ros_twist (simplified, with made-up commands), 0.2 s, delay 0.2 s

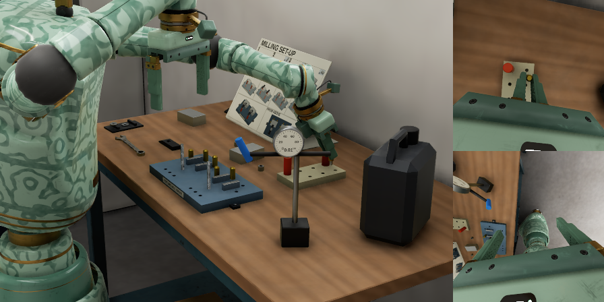R 397 -334 333, -1 0 -100, -61 -79 0, 110. L 713 78 69, 40 18 -90, 42 -91 1, 11. Base. Camera 525 -1628 716, -3 93 -35, 100 3 -1

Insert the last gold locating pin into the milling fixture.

right_twist: {linear: {x: 0.000, y: 0.000, z: 0.000}, angular: {x: 0.00, y: 0.00, z: 0.00}}
right_gripper: {position: 0.110}
left_twist: {linear: {x: -0.193, y: -0.123, z: 0.054}, angular: {x: 0.00, y: 0.01, z: 0.10}}
left_gripper: {position: 0.000}
cmd_vel: {linear: {x: 0.000, y: 0.000}, angular: {z: 0.00}}
